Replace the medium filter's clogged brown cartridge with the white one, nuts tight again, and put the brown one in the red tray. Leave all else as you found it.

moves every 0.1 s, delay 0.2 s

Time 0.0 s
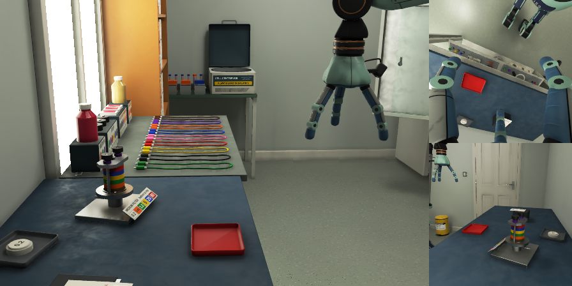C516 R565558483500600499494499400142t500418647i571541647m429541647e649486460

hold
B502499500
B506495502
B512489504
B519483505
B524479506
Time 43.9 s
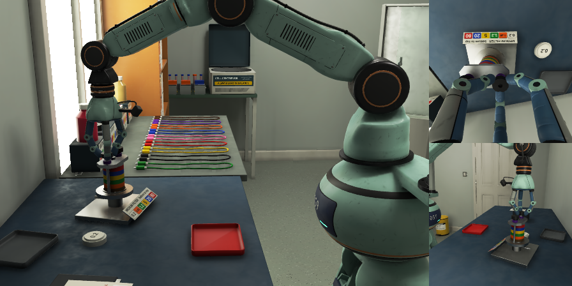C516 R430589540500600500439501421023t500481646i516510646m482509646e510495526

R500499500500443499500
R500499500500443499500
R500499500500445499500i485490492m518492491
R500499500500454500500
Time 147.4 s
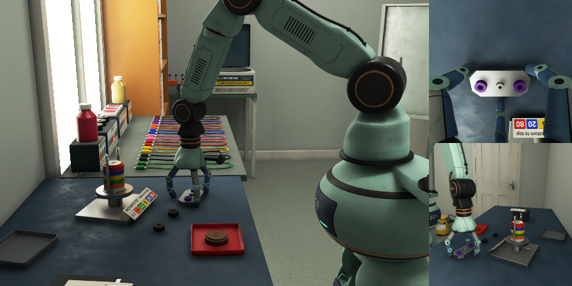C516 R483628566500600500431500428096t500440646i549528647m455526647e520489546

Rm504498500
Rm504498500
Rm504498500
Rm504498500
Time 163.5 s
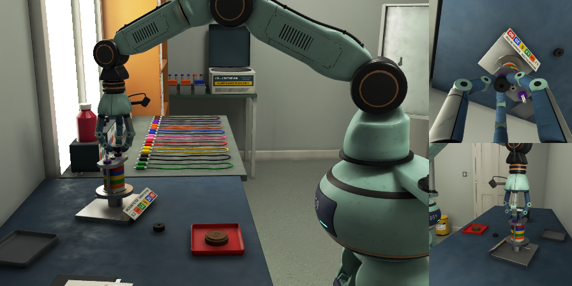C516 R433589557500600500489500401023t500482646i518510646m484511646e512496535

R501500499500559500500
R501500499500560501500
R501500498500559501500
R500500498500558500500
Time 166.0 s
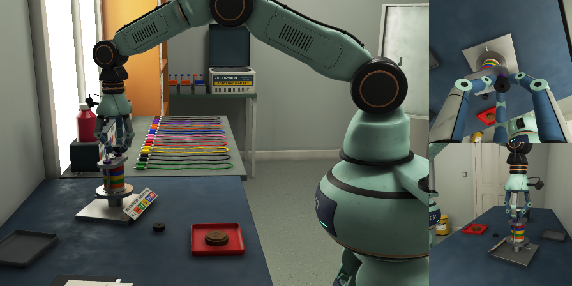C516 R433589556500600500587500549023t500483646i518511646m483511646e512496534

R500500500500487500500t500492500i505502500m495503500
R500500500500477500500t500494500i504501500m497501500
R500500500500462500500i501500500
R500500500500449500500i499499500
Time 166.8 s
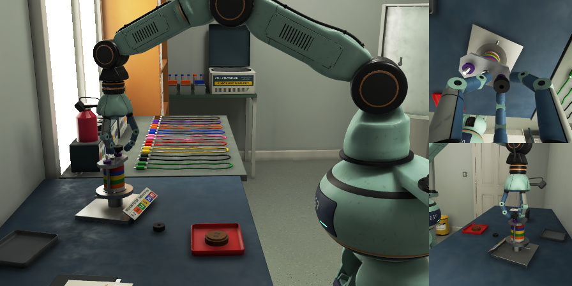C516 R433589556500600500535500593037t500474646i523514646m477513646e512496534

R501499500500443499500
R501499500500442499500
R500500501500442500500
R500500501500442500500
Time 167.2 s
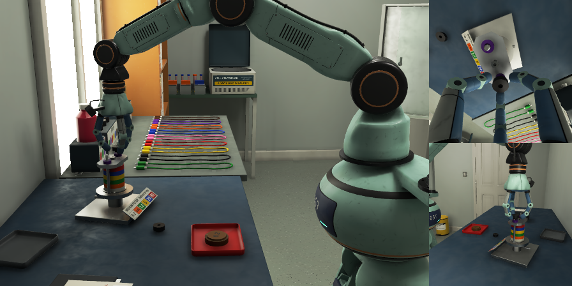C516 R433589557500600500451500587036t500474646i522513646m477513646e512495534

R500500500500442499500
R500500500500443499500
R500500500500442500500
R500500500500443500500
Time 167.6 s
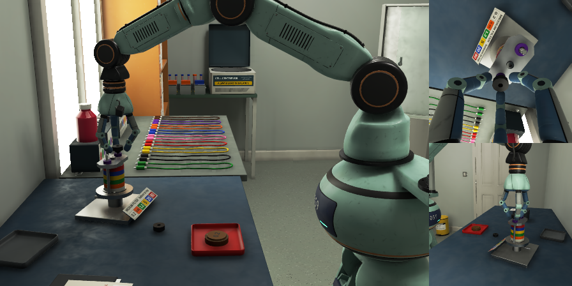C516 R433589557500600500400500508036t500474646i522513646m477513646e512495535

R500500500500444499500
R500500500500442499500
R500500500500443500500
R500500500500443500500
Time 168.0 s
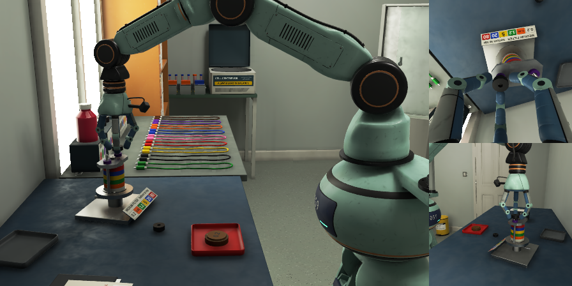C516 R433589557500600500429500429036t500474646i522513646m477513646e512495535

R500500500500443500500
R500500499500442500500
R500500500500442500500
R500500500501446500500
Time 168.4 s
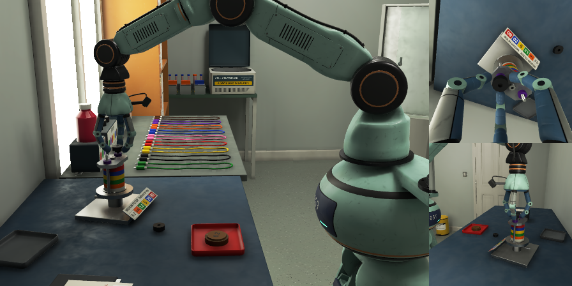C516 R433589557500600500508500400036t500474646i522513646m477513646e512495535

R500500500501466500500
R500499500500488500500
R500500500
hold
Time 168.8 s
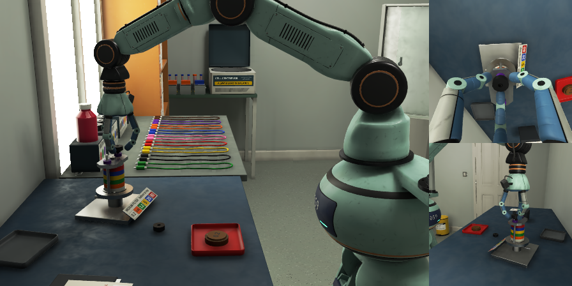C516 R433589557499600500570501429036t500474646i522513646m477513646e512495534

Rt500505500i496497500m503498500
hold
Rm503498500
Rt500505500i496498500m504498500
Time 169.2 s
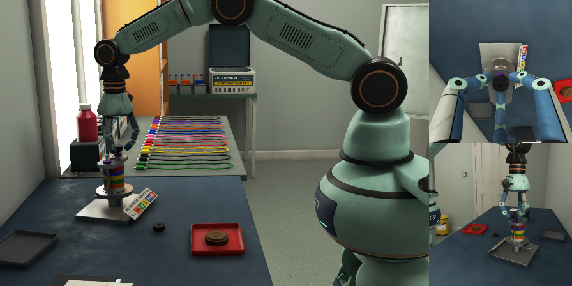C516 R433589557499600500573501432033t500476646i521512647m478513646e512495535

Rt500505500i498499500
Rt500499500i500500499m504498500
Rt500502499i498499499m501499500
Rt500507497i491495496m506496497
Rt500512495i486492494m511493494
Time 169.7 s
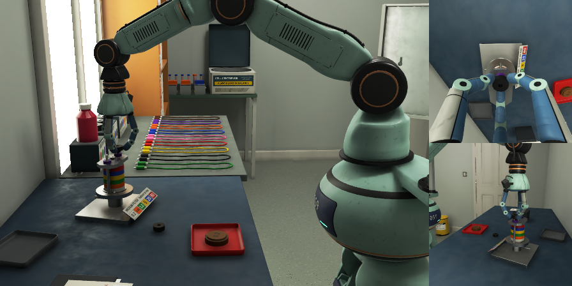C516 R433589557499600500573501432027t500479647i519511647m482511647e512495535

Ri487492494
R500500500500504500500t500510496i489492495m510494495
R500499500500525500500
R500500500500547500500
R500500500500557500500i488493494m510493495
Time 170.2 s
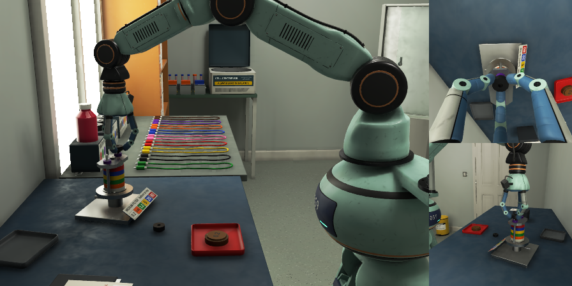C516 R433589557499600500568500427024t500481646i517510646m483510646e512495535

R500500500500558500500t500512495i486492493m512492494
R500500500500559501500t500513494i485491492m513491493
R500500499500559501500t500514494i484490492m514490492
R500500499500559500500
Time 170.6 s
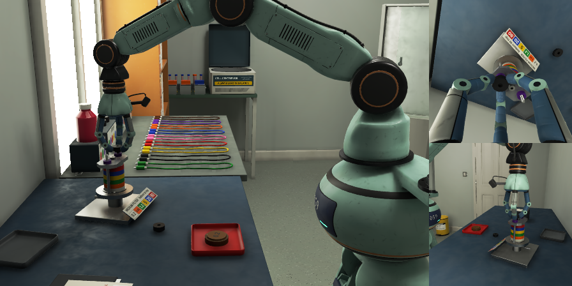C516 R433589557500600500490500401023t500481646i517510646m483511646e512495535

R500500500500558500500
R500500500500558501500
R501500499500558501500
R500500499500559501500
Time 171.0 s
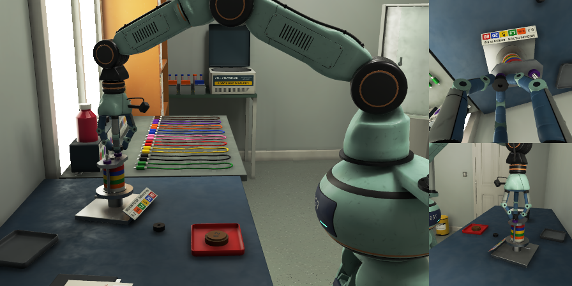C516 R433589557500600501417500445023t500481647i517510646m483510646e512495534

R500500499499559500500
R500500499499559500500
R500500499500559501500
R500500499500559501500
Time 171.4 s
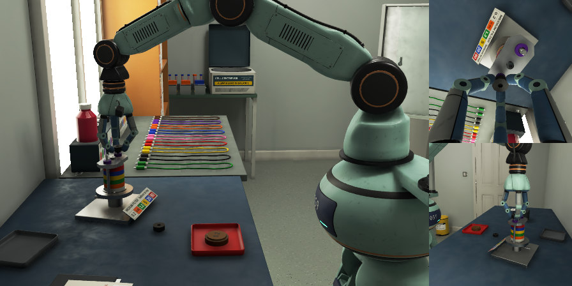C516 R433589557500600500405500530023t500481646i516510646m483510646e512495535

R500500499500560500500
R500500499500559500500
R500500499500559501500t500513494i485488492m514489492
R500500499500558501500
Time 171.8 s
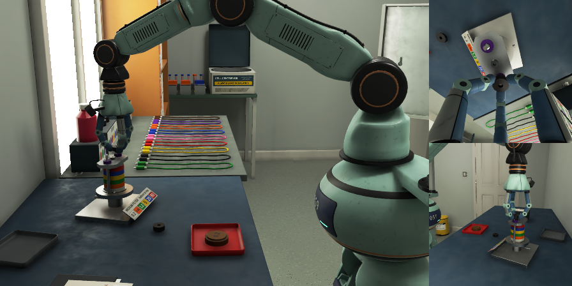C516 R433589557500600500453500588023t500481646i517511646m483511646e512495535

R500500500500559500500
R499500500500559500500
R499500499500556500500
R500500499500548500500
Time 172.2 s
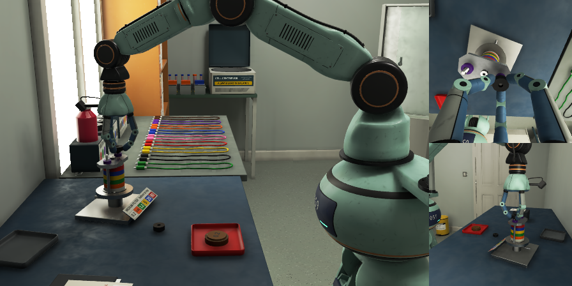C516 R433589557500600500549500587023t500481646i517510647m483511646e512495535

R500500500500535500500
R500500500500520500500
hold
hold
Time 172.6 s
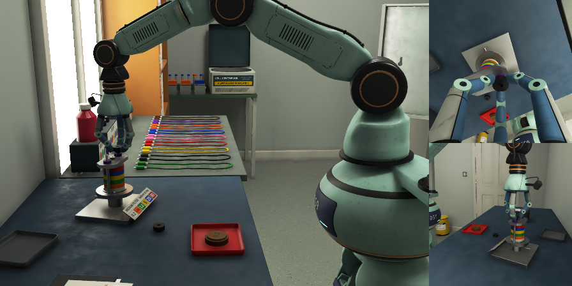C516 R433589557500600500591500541023t500481646i517510647m484511646e512495535

hold
R500500500500499500500t500507497i492494496m507494496
R500500500500497500500t500501500i499500500m501500500
R499500500500497500500t500498500i502501500m498501500
R499500500500496500500t500496500i504502500m497502500
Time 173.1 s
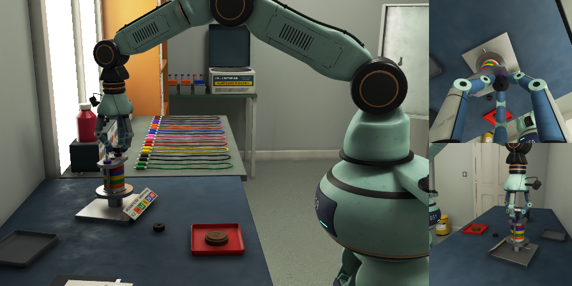C516 R433589557500600500592500539023t500481647i517510647m484511646e512495535

R500500500500487500500t500494500i505502500m495502500
R500500500500476500500t500495500i505502500m495502500
R500500500500461500500i502501500m497501501
R500500500500448500500m499500500
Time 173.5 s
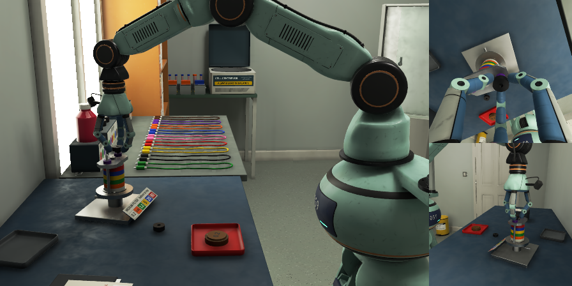C516 R433589557500600500587500549031t500477647i521512647m480512646e512495535

R500500500500442500500
R500500500500441499500
R500500500500441499500
R500501500500442500500
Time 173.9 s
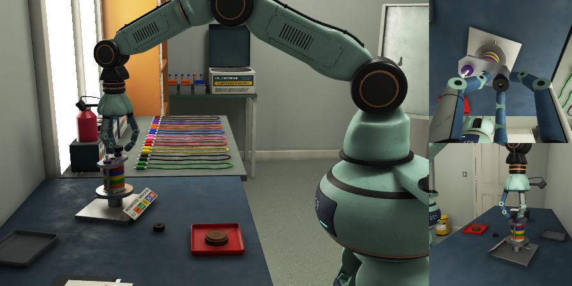C516 R433589557499600500544500590037t500474647i523513647m477513647e512495535

R501501500500442500500
R501500500500442499500
R500500500500441499500
R499500500500441500500
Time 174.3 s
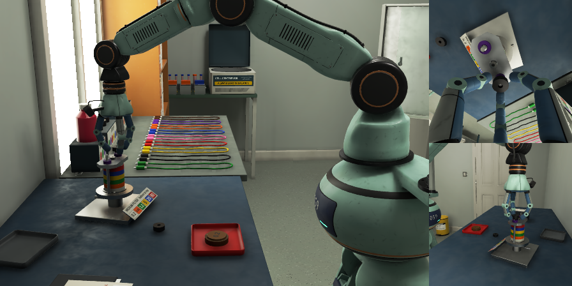C516 R433589557499600500448499586037t500474647i523513647m478513646e512495535

R500500500500442500500
R501500500500442499500
R500500500500442499500
R499500500500442500500
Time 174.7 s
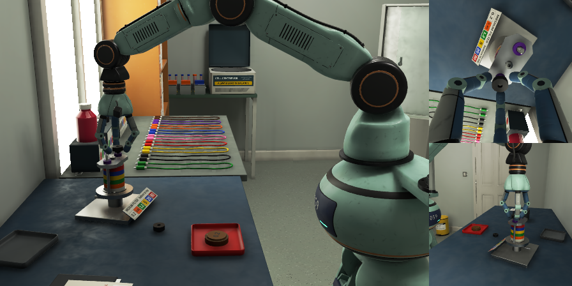C516 R433589557499600500401499514037t500474647i523513647m478513646e512495535

R500500500500440500500
R500500500500440499500
R500500500500442499500
R500500500500441500500
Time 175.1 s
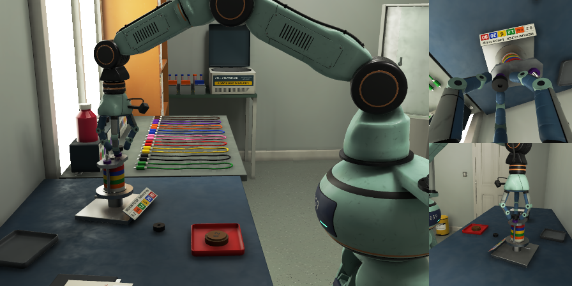C516 R433589557499600500420500440037t500474647i523513647m478513646e512495535

R500500500500442500500
R500500500500441500500
R500500499500442500500
R500500500500445500500
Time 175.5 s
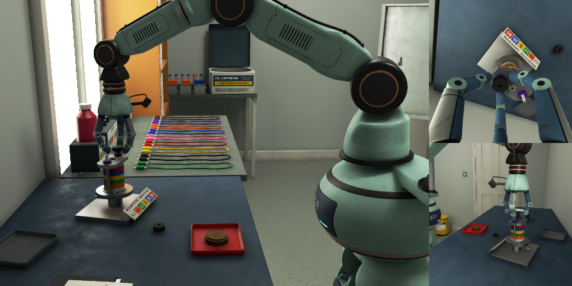C516 R433589557500600500507500400037t500474647i523513647m478513646e512495535

R500500500500466500500
hold
hold
R500500500500500500500
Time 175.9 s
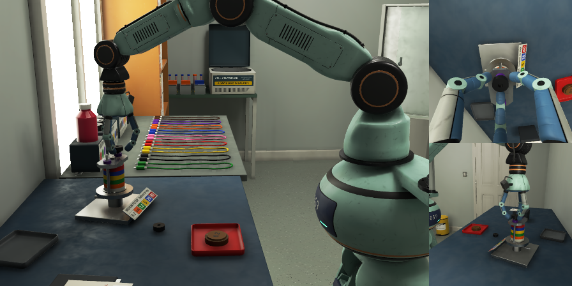C516 R433589557500600500572500431037t500474647i523513647m478513646e512495535

hold
Rt500505500i495497500m504498500
hold
Rt500505500i495497500
Rt500503500i494497499m504497500
Rt500500499i494497499m504497500
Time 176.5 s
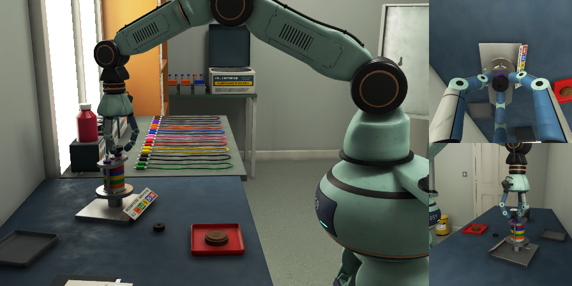C516 R433589557500600500573500432030t500477647i520512647m480512646e512495535

Ri499499499
Rt500505499i496497498m503498499
Rt500511497i489494495m509496496
Rt500512496i486493493m511494494
hold
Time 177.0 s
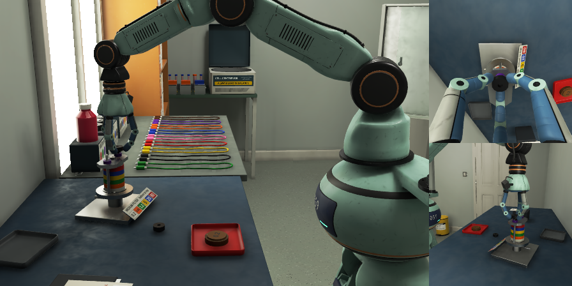C516 R433589557500600500573500432026t500478647i518510647m483510647e512495535

R500500499500504500500i487492493
R500499500500525500500
R500499500500547500500
R500500500500556500500t500511495i485492493m512493494
R500500500500558500500t500513494i484491491m513492492
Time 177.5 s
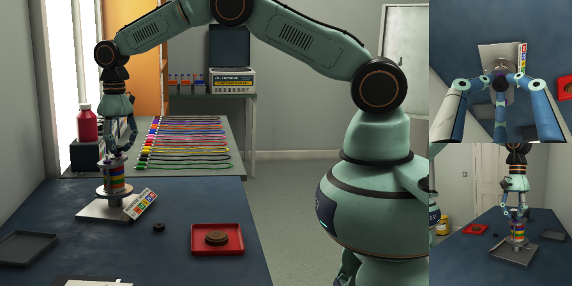C516 R433589557500600500568500426024t500479647i517510647m484510646e512495535

R500499500500560500500i482490490m515491491
R500499500500558501500t500514494
R500499500500559501500
R500499500500559500500
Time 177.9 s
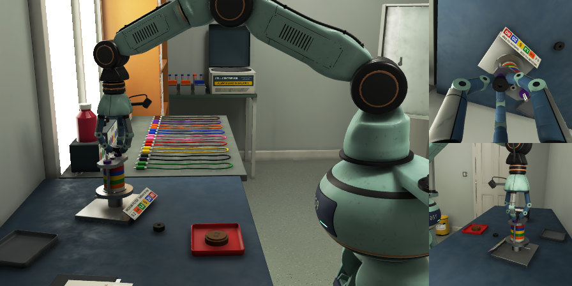C516 R433590557500600500480500402023t500480647i517509647m484510646e512496535

R500500500500559500500
R500499500500559500500
R500499500500559501500
R500500500500558501500
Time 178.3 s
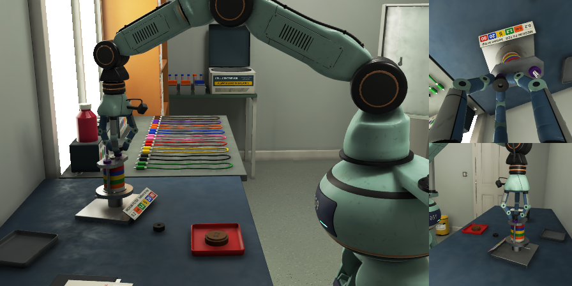C516 R433590557500600500411500455023t500480647i517509647m484510646e512496535

R500499500500559501500
R500499500500560500500
R500500500500559500500
R500500500500558501500
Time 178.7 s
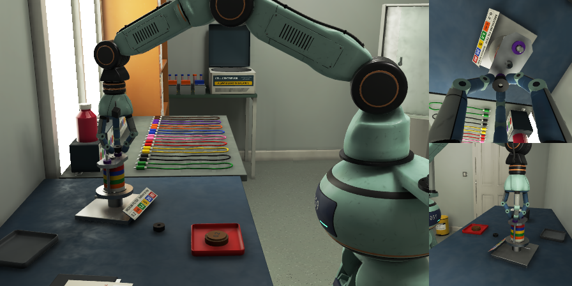C516 R433590557500600500404500529023t500480647i517509647m484510646e512495535

R501499500500558501500
R500499500500558501500i482491491m514490492
R500500500500559500500
R500499499500560500500
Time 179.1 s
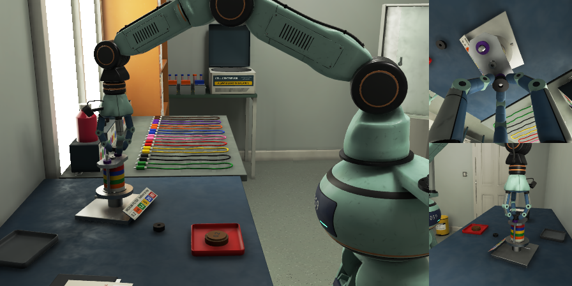C516 R433590557500600500473500596023t500480647i517509647m484510646e512495535

R500499499500558500500
R500500500500557501500
R501500500500548501500
R501499500500536500500
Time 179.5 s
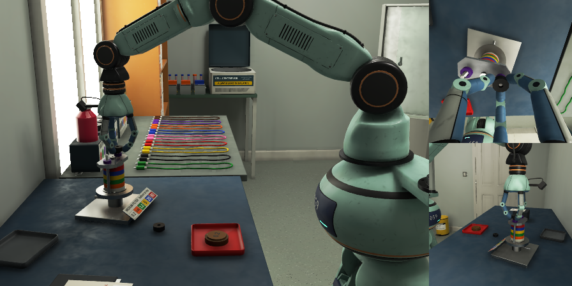C516 R433590557500600500558500581023t500480647i517510647m483510646e512496535

R500499500500519499500t500511495i484492492m513492493
Rt500510496i486493493m511493494
R501499499500501500500t500509496i487493494m510494495
hold
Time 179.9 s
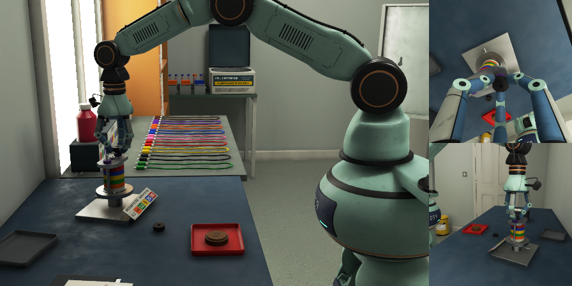C516 R433590557500600500592500540023t500480647i517510647m483510646e512495535

Rt500510496i486493493m511494494
Rt500508497i489494495m509495496
R500500500500499500500t500503499i496498499m503498499
R500500500500497500500t500499500i501501500m499500500
R500500500500497500500t500497500i503502500m497501500
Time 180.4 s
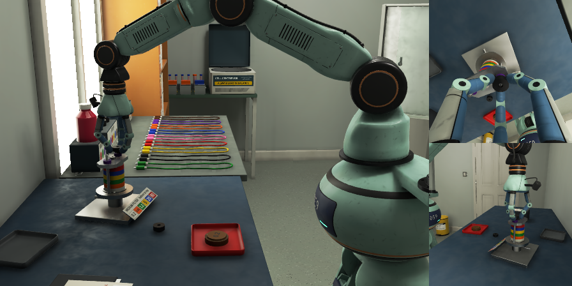C516 R433590557500600500592500539024t500480647i517510647m483510646e512495535

R500500500500495500500t500495500i504502500m496503500
R500500500500487500500t500495500i505503500m495503500
R500500500500476500500t500497499i503502499m497502500
R500500500500461500500i502501499
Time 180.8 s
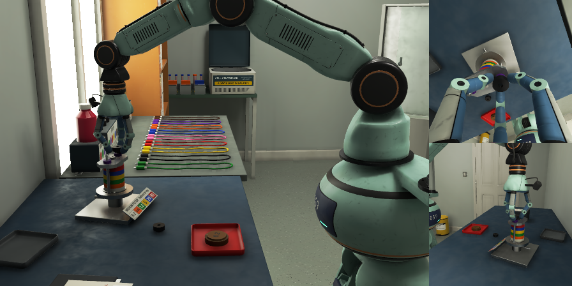C516 R433590557500600500591500542028t500477647i519512647m481510646e512495535

R500499500500449499500
R500499500500442499500
R500500500500441500500
R500500500500441500500
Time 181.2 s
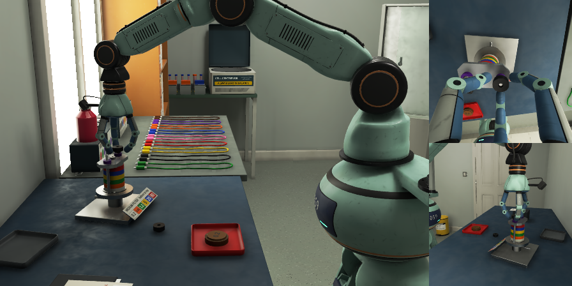C516 R433589557500600500554500584036t500474646i523514646m478513646e512495535

R500499500500441500500i500499500
R500500500500441500500
R500500500500441500500
R500500500500440499500t500500501
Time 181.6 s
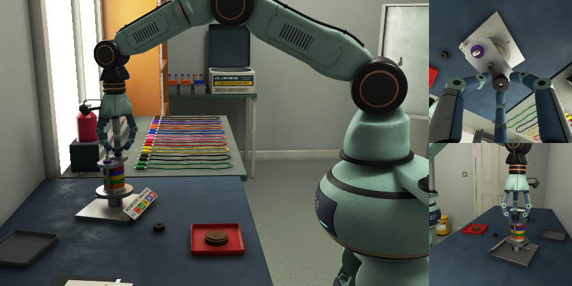C516 R433589557500600500469500595037t500474646i523513646m478513646e512495535

R500500500500441499500
R500500500500442500500
R500500500500441500500
R500500500500441499500
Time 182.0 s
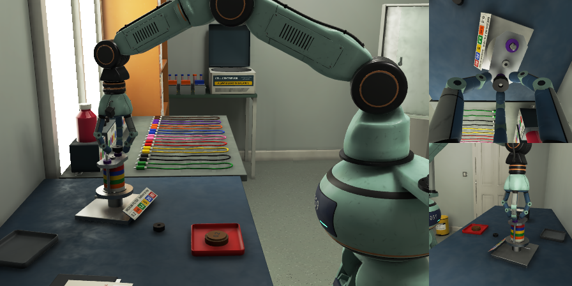C516 R433589557500600500406500535036t500474647i523513646m478513646e512495535

R500500500500442499500
R500500500500441500500
R500500500500441500500
R500500500500442500500
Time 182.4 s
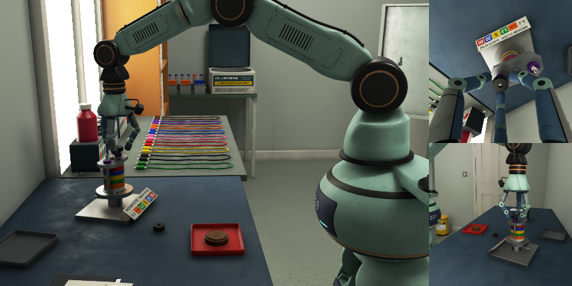C516 R433589557500600500414500450036t500474647i523513646m478513646e512495535

R500500500500442500500
R500499500501442500500
R500500500501442500500
R500500500500441499500
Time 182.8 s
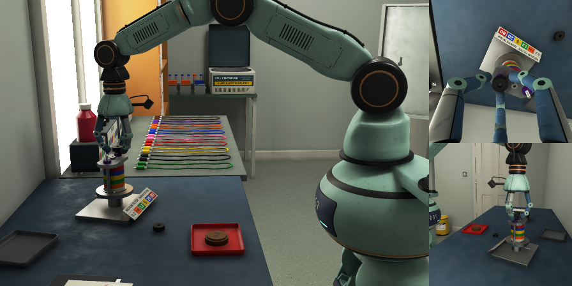C516 R433589557500600500485500401036t500474647i523513646m478513646e512495535

R500500500500446499500
R500500500500466500500
R500500500
R500500500500498500500
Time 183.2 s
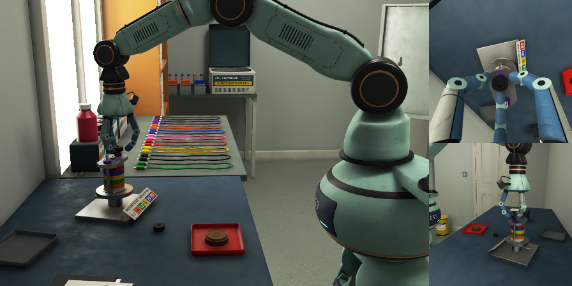C516 R433589557500600500565500424036t500474647i523513646m478513646e512495535

hold
hold
Rt500506500i496498500m504498500
hold
Rt500506500i496498500m504498500
